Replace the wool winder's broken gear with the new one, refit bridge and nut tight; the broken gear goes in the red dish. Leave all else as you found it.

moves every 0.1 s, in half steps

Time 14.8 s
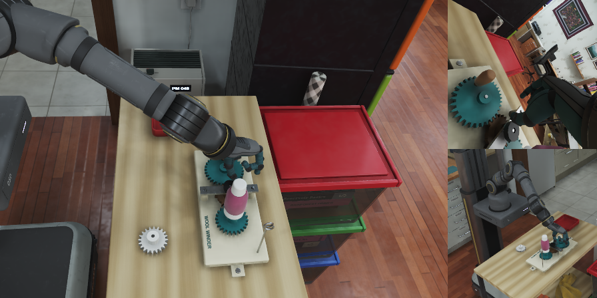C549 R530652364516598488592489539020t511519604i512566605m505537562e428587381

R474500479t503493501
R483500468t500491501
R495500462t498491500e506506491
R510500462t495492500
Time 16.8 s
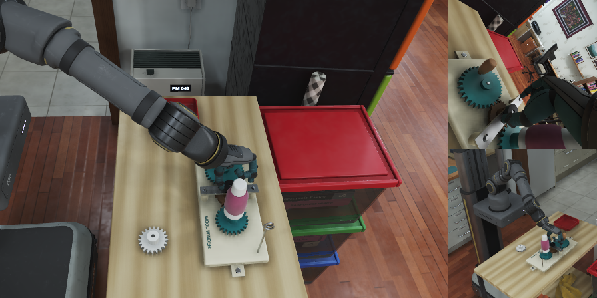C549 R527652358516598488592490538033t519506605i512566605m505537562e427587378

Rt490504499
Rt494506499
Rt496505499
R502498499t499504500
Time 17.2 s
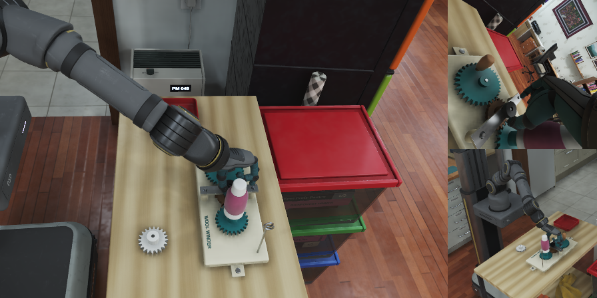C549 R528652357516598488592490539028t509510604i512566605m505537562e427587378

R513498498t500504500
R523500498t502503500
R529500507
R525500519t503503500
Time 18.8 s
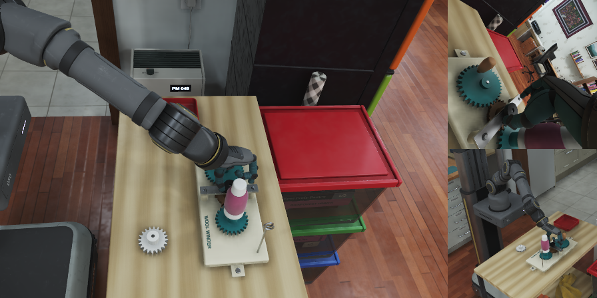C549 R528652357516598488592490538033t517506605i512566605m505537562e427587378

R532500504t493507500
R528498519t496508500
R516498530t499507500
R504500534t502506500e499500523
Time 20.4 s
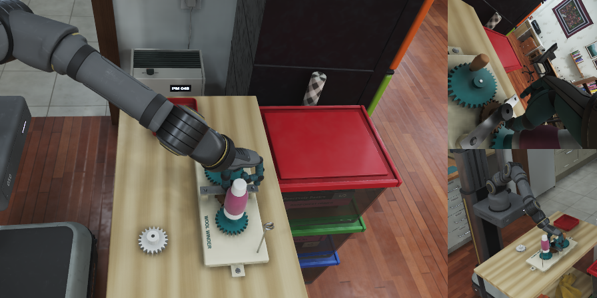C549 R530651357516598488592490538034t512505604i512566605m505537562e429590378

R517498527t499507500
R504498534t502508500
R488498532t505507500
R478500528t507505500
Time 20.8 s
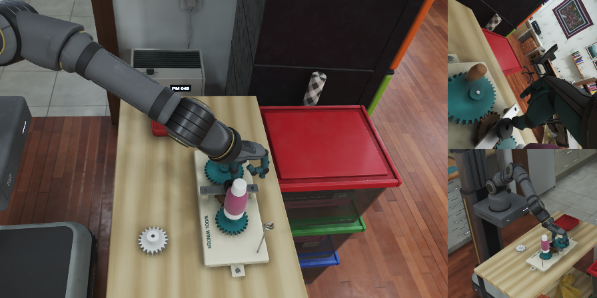C549 R533651361516598488592490539025t505514604i512566605m505537562e430590380

R469500512t508500501
R466500497t508496501
R474500479t506494501
R478500469501502502500t503491501
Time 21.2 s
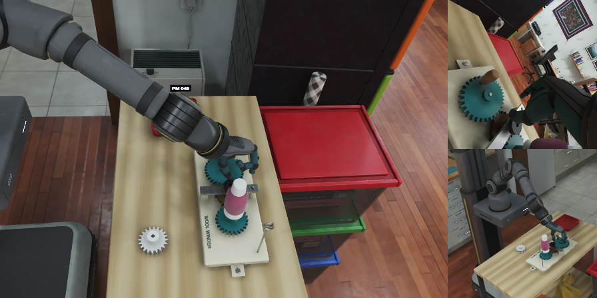C549 R528651364516598488592489539019t515520604i512566605m505537562e426585381

R481500469502510506500t499492501
R477502474501518512500t496492501
R482502481501526516500t494493500
R492502489503528518500t495499500
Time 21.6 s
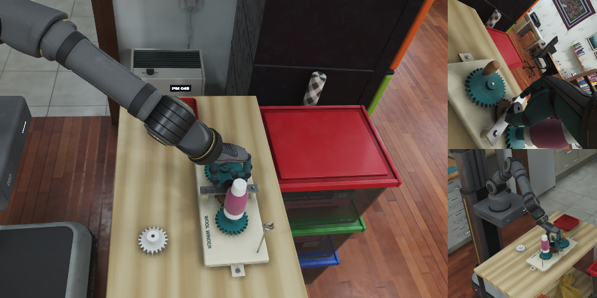C549 R523652359510599488595494530028t516511605i512566605m505537562e425584382

R500500493502520513500t497502499
R501500494500510507500
Rt500502500
R499500498
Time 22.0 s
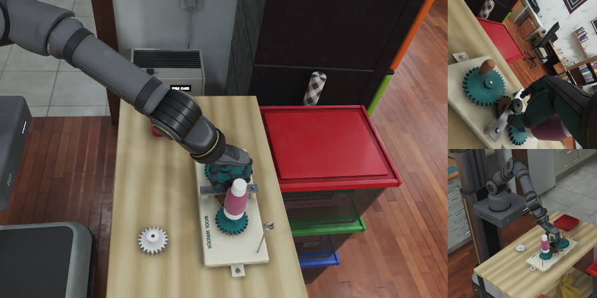C549 R523652358502599488598500521026t513513604i512566605m505537562e426586384

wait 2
Rt500503500i500497500
Rt500505500i500495500
hold
Rt500504500i501495500
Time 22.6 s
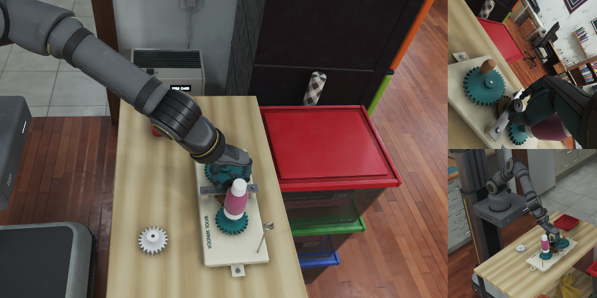C549 R523652358503599488598500521020t513517605i512561605m505537562e426586384

Rt500504500i500495500
Rt500504500i500495500
Rt500504500i500495500
Rt500505500i500495500
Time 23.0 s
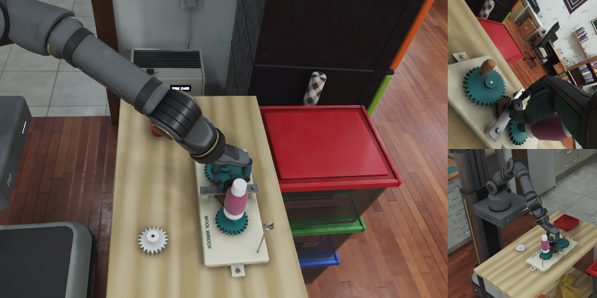C549 R523652358503599488598500521013t513521605i513557606m505537562e426586384

Rt500505500i500501500
R499500498500498500500t499501500i500498500
R499500498500480500500t500504498i501493498
R499500498500458500500t500508497i501488497m500500497
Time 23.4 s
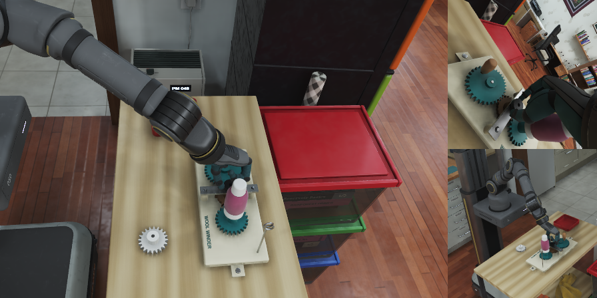C549 R523652358503599488596500528012t513523604i513557606m505537562e426586383

R500500497500444500500t501510497i502487496e515514458
R499498498500442500500i502488497
R499494498502446499500m500500497
R499490498502452499500t500510498
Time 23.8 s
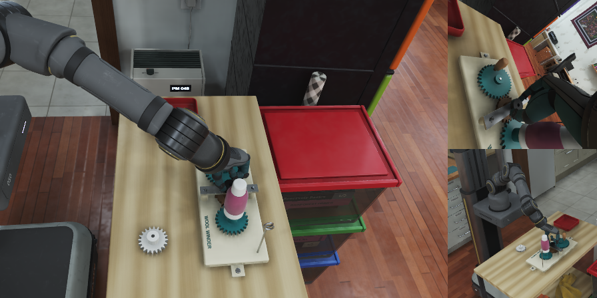C549 R523652358507599490580500559011t514523604i513555605m506537558e429589375

R499482498500466500500m500500497
R499476498500480500500
R499470498500494500500m500500498
R496476501501506502500t500506498i501494498m500500498
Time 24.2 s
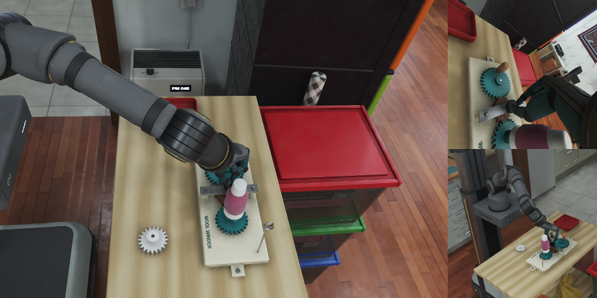C549 R523648357509599491573500568000t514532602i514545603m506537555e430591372

R483482507501522502500t500504499i500497499m500500498
R463490514500538500500t499497502i499504503m500500507
R440500520500558500500t499497503
R424506524500570500500t499499502i499502502
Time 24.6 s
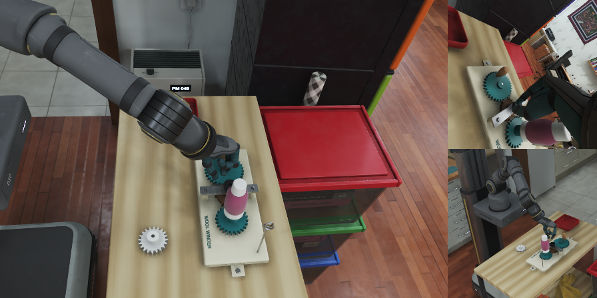C549 R515646360506599489589500546000t513530604i513548605m506537561e423582378

R416516527500576500500t499503501i500497501e412434569
R419528527500576500500t500505500i501495500
R431554524498566501500t500505500i501494499
R445574519498552501500t501503499i501495498
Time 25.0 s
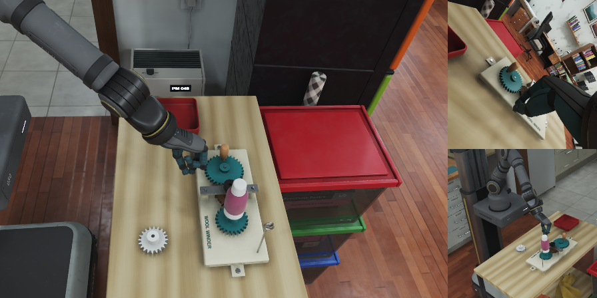C549 R501653365501599488600499503000t513534605i514544606m506537562e409572389

R465576510498534501500t501507497i501492497m500500499
R481562504500518500500t501506498i501493498m500500497
R494540502501508502500t500504499i500495499
R497522500i501495499m500500497
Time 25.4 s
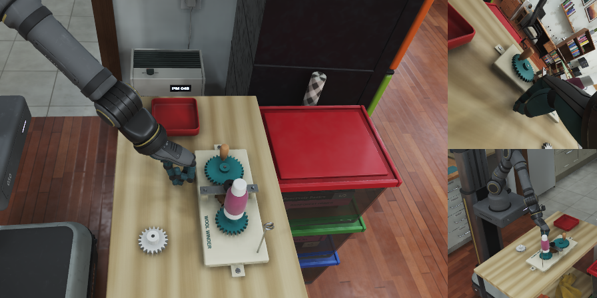C549 R497664366499599488600500491000t513534605i514543605m506537559e410574393

Rm500500498
hold
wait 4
R502502499i500496498
Rt500504498
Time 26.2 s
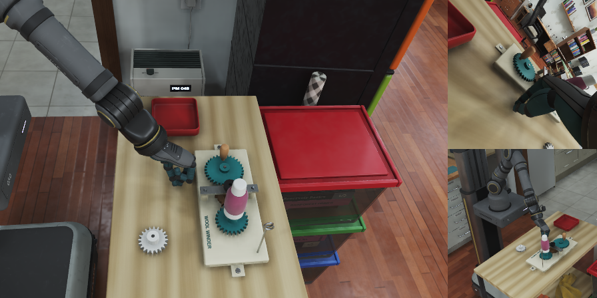C549 R497664366499599488600500491000t513534605i514543605m506537558e410574393

Ri501497499
hold
Rt501506498i501495498
Rt501510497i501491497m500500499
R500496500t501507498i501494498
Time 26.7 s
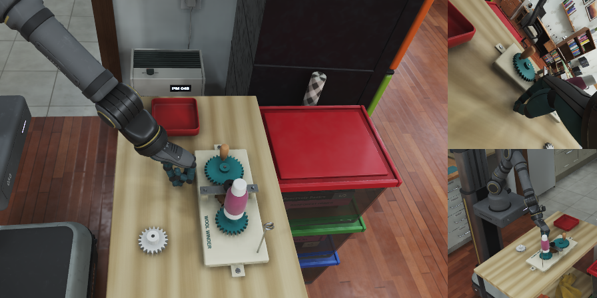C549 R497664366499599488600500491000t512534604i514542605m506537557e410574393

R500486500t500496500i499506501m500500502
R502468499t500483501i498519501m500500504
R505448497499498498500t501480500i498524500m500500505
R517428493500494500500i499519499
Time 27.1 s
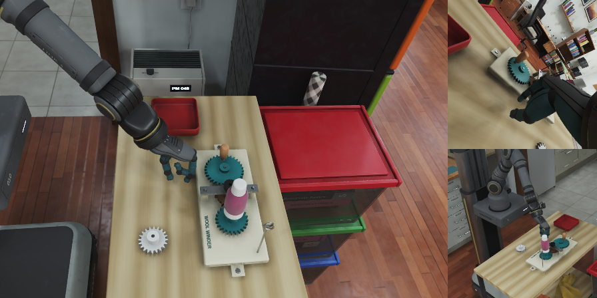C549 R498658366499599488600500492017t513519605i513559606m506537561e408573394

R535412488500488500500
R561418479500480500500t500496500
R584442471500472500500e559532476
R599478467500468500500
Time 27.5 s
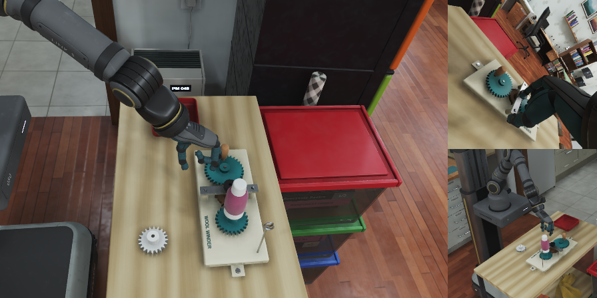C549 R510644362500599488600500505026t513513605i513566605m506537562e412574391

R599514467500466500500
R578536475500474500500
R547544484500484497500
R521536492500492497500
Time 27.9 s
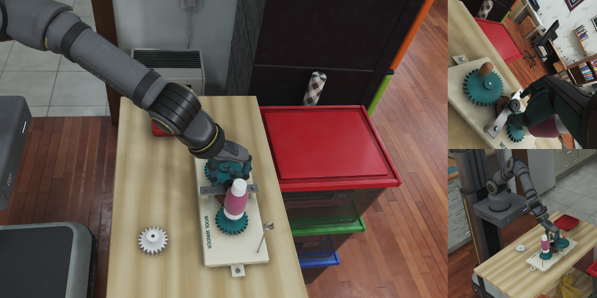C549 R522649358501599488598501519026t513513605i513566605m506537562e425585385

R506520498
R502508499
hold
hold
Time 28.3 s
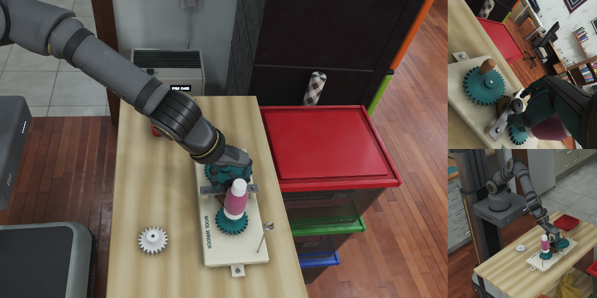C549 R523652358503599488598500521026t513513605i513566605m506537562e426586384

hold
R508498509498480487500
R516498513496462476500
R521498502497466478500
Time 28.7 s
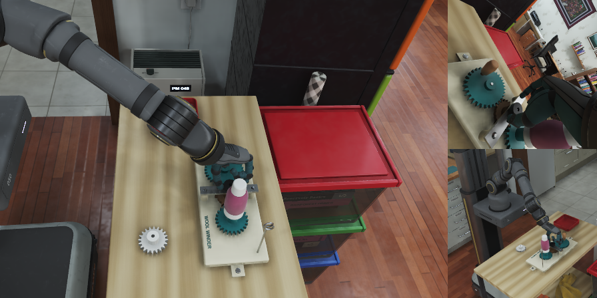C549 R525652359513598487594492535027t513512605i513566605m506537562e426585381

R524498486499482488500
R530500484
R532500490t499505500
R532500507500500500500t499507499
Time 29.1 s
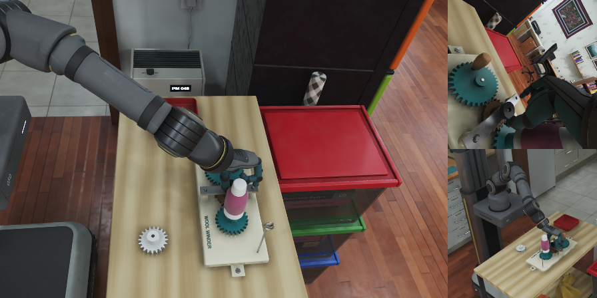C549 R530652357516598488592489539030t511508605i513566605m506537562e428588377

R528498519t500508499
R516498530t502508499
R504500537t504506500
R488500535t505504500
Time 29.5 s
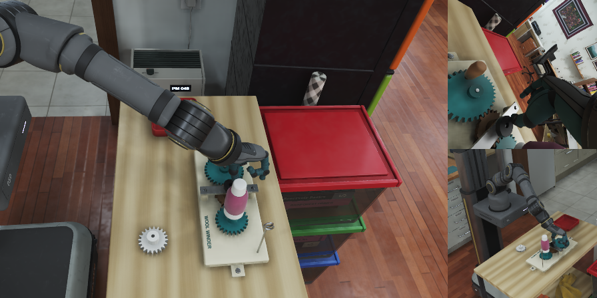C549 R533652361517598488591489539022t509517603i513566605m506537562e430591379

R477502526t506500501
R470500509t505497501
R468500493t503495501
R475498481t501495501
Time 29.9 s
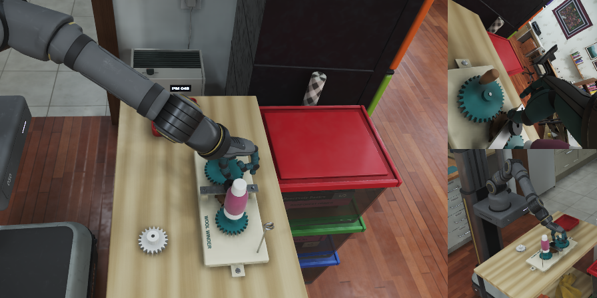C549 R527652364517598488592489539021t517518604i513566605m506537562e426586380

R484498470t498494501
R499498464t496494500
R511500463t494495500
R524500471t491497500
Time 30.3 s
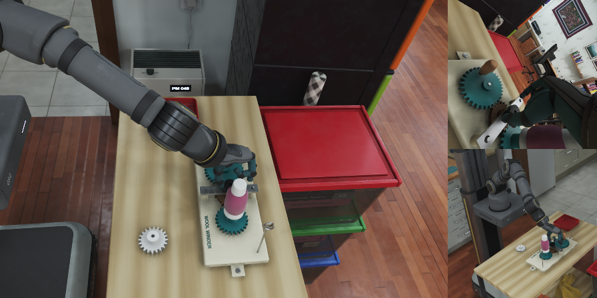C549 R527652358516598488592490538032t519507605i513566605m506537562e426585378

R533500482t489502500
R534500503t491506499
R529500517t495508499
R515500529t499507499
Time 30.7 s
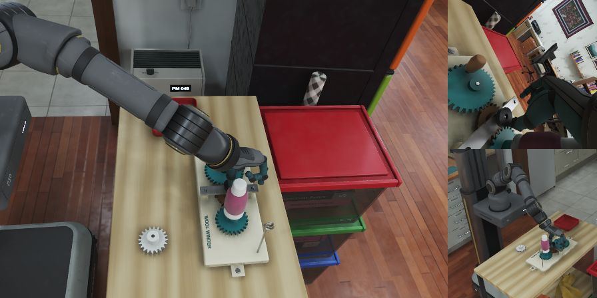C549 R532652358516598488592490539028t507511604i513566605m506537562e430590377

R504498534t502506500
R488498532t504503500e490486524
R477500526t507501501
R468502510t507498501
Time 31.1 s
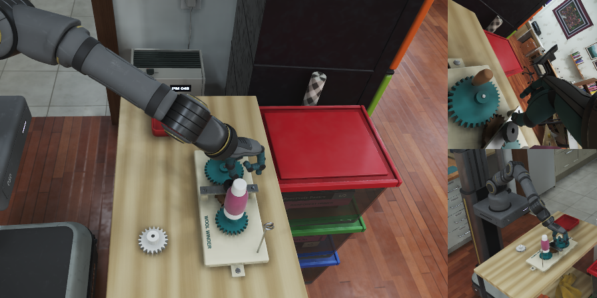C549 R530652364516598488592489539020t510519603i513566605m506537562e429589381

R468500493t506495501
R475500478t503494501
R481498469501502502500t500493501
R481500469502510506500
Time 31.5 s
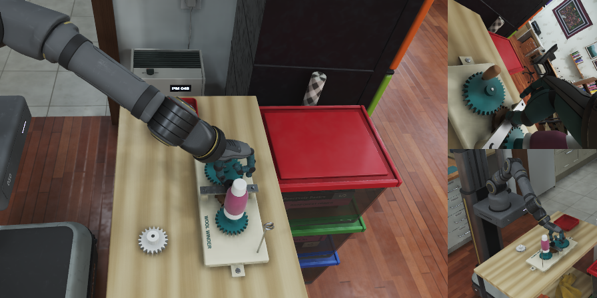C549 R526652362516598488592489538024t518515605i513566605m506537562e425585380

R480500475501518512500t495496500
R484500484501526516500t495499500
R493500490503528518500t498501500
R500500493502520513500
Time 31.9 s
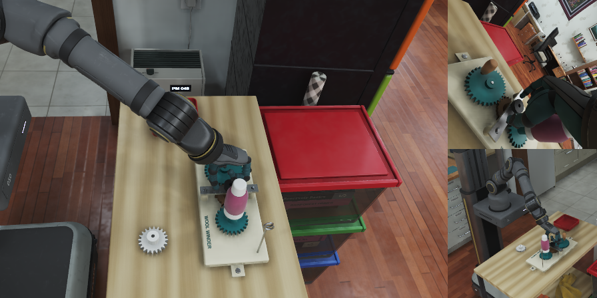C549 R523652358504599488597498523027t513512605i513566605m506537562e425585383

R501502494502510506500
R500500497
hold
hold
Rt500505500i500495500
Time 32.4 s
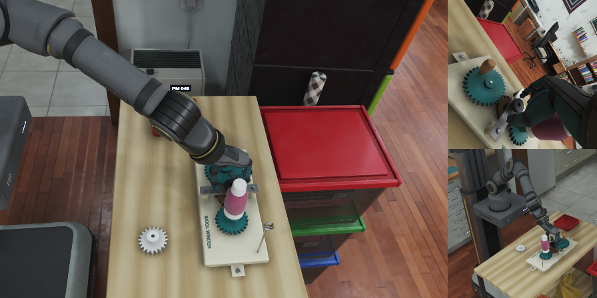C549 R523652358503599488598500521026t513512605i513566605m506537562e426586384

hold
Rt500505500i500495500
Rt500505500i500495500
Rt500505500i500495500
